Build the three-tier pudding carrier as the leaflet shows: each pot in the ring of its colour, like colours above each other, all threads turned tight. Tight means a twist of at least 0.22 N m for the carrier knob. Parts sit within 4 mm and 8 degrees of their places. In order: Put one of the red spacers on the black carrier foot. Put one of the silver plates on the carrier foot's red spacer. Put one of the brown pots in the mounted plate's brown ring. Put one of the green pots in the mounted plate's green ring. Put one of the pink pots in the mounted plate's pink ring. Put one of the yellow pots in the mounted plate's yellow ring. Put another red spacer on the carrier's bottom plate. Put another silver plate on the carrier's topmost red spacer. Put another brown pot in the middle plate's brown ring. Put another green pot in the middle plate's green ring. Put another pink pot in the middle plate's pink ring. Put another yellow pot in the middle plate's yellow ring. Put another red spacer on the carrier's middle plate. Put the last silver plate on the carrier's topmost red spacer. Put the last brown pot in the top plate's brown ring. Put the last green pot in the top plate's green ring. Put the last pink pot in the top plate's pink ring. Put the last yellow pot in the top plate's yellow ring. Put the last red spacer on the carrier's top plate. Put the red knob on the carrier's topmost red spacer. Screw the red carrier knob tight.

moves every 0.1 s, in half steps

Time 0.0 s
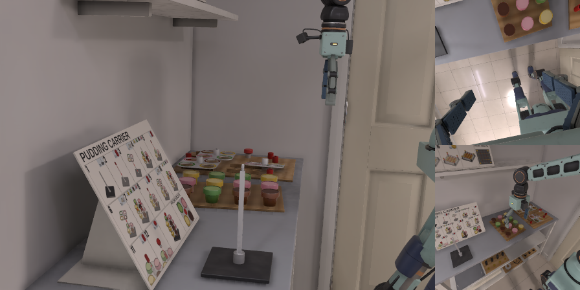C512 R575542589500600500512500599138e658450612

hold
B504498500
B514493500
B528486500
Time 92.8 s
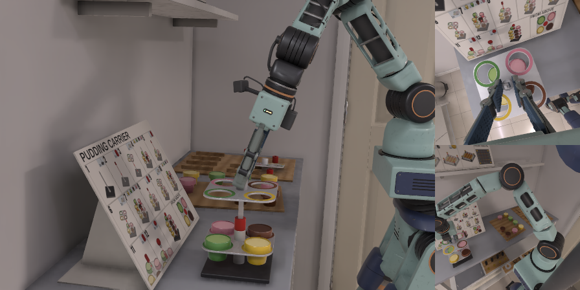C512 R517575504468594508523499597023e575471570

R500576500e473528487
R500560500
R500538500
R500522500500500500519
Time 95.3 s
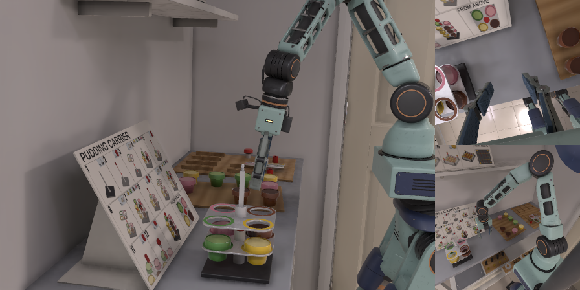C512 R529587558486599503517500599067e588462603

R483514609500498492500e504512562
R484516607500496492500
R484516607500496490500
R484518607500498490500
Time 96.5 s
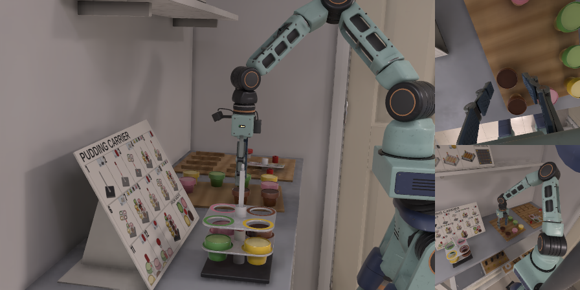C512 R521600606500600500512500599067e585474631

hold
R500502500
R500510500
R500522498
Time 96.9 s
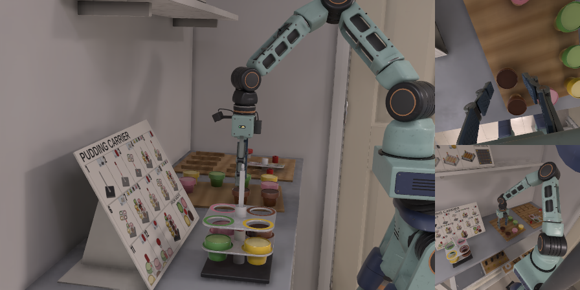C512 R521601607500600500512500599067e585475631

R500532498
R500536500
R500528500
R500518500
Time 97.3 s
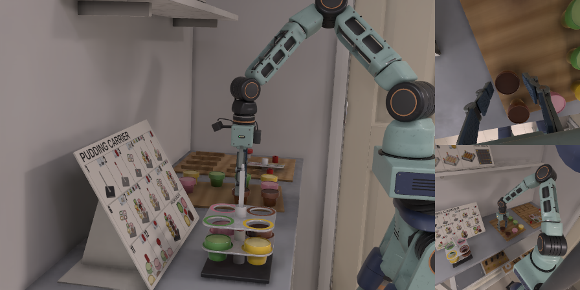C512 R521608606500600500512500599067e581478632

R500508500
hold
R500500500
R500500500500500500479
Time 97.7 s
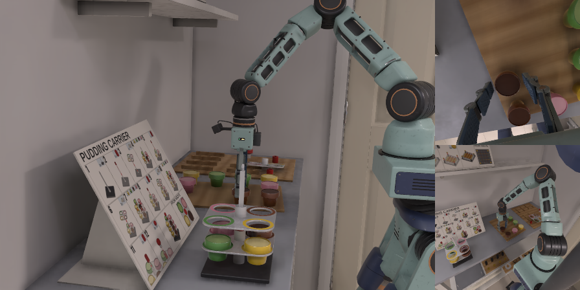C512 R521609606500600500512500599067e580478632

hold
hold
hold
R500498498
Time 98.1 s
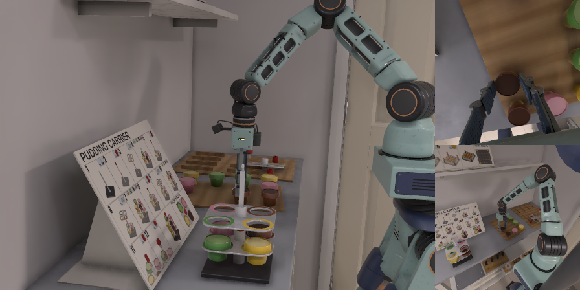C512 R521609606500600500512500599053e580478632

R500482490500498500500
R501464475500496500500
R504452448500492500490e514478479
R507450421500488500500e508478470
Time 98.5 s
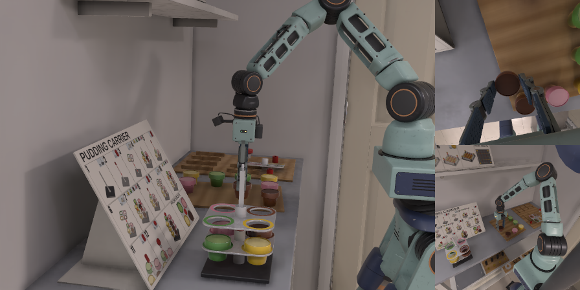C512 R522601598500600500508500600053e582475629

R508452405500486500500e500478459
R508456396500484500500e494482456
R508462395500484498500
R506464395500484498500
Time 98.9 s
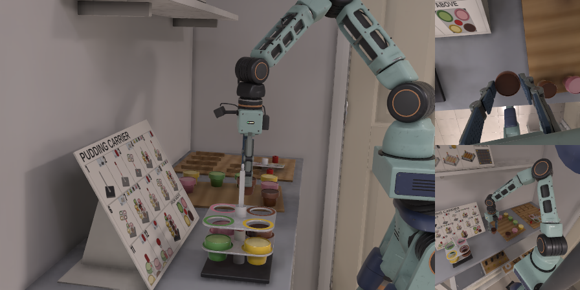C512 R523591576500600501496499600053e581471619

R506466397498484500500
R508468396498484500500e482498461
R508466395498484500500e478504460
R506468395500484500500e477506456
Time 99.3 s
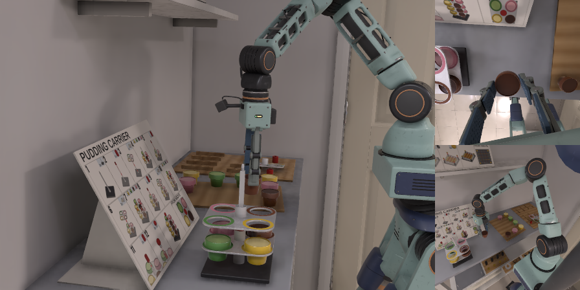C512 R525584553500600501484499599053e578470609

R508468395500484500500e476508452
R508468396498484500500e476508452
R508468396498484500500e475512448
R506474397498484500500
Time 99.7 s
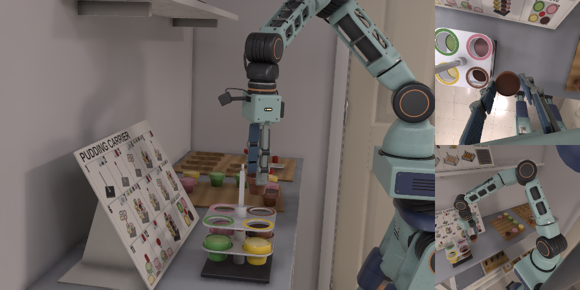C512 R527577529500600501472499596053e572472598

R507482403498486500500
R507490411500486500500
R505504440500490500500
R502514467
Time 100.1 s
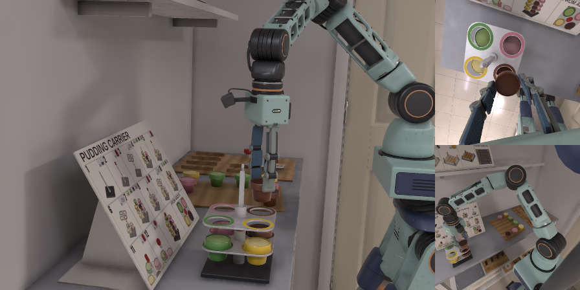C512 R528577513501600501463499593053e567476586

R500512488
hold
R500500500498498500500
hold
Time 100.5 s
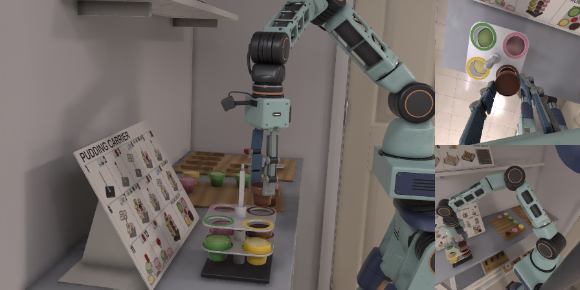C512 R528578512500600500463500593053e566477585

R500498502500500500500
hold
hold
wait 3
R500516500e492510502
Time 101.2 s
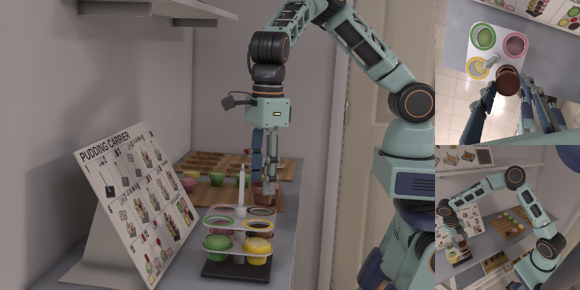C512 R528577512500600500463500593053e566477585

R502532498e485516499
R502544498
R500542498
R502534500
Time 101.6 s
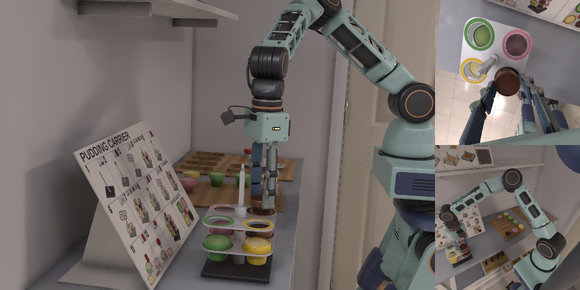C512 R528586512500600500463500593053e563481584

R500522500500500500514
R500510500
hold
R500500500
